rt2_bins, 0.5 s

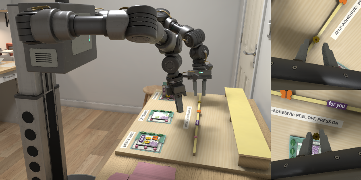R 580 -28 72, 20 7 -98, 35 -94 0, 18. L 670 196 75, 8 -25 -97, -95 -32 0, 33. Base. Camera 603 -1050 474, -20 93 -30, 98 21 0

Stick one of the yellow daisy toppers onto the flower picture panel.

0 69 130 113 128 128 128 234 129 123 119 128 128 130 179 128 128 128
